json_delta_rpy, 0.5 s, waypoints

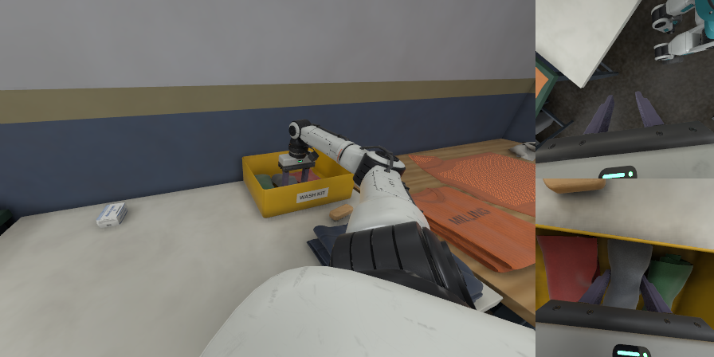R 289 -745 27, 4 -4 -100, 73 69 0, 65. L 365 315 222, 15 -10 -98, -99 -1 -15, 51. Base. Head -66 29. Camera 107 -83 461, 36 -80 -48, -91 -41 0

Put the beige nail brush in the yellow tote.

{"right": {"position": {"x": 0.9, "y": -0.5, "z": 1.3}, "rotation": {"roll": 0.0, "pitch": 0.1, "yaw": -0.5}, "grip": 0.67}, "left": {"position": {"x": 0.1, "y": 0.0, "z": 0.0}}}
